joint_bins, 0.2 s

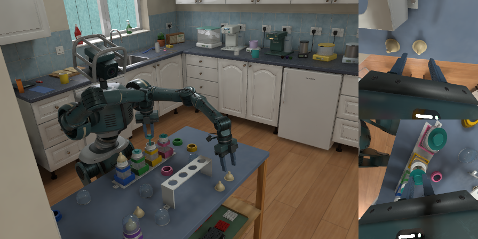R joints 125 5 -100 113 -59 73 -33, 279 49 174, 1 0 -100, 74 67 0, 22. L joints 97 14 -113 42 107 -70 18, 674 170 71, 20 -3 -98, 14 99 0, 56. Torso joints 373. Base. Camera 1285 -835 867, -61 67 -42, 76 65 -6

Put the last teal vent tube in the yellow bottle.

127 127 126 129 126 126 129 44 128 128 128 128 128 128 128 129 128 128 128 128
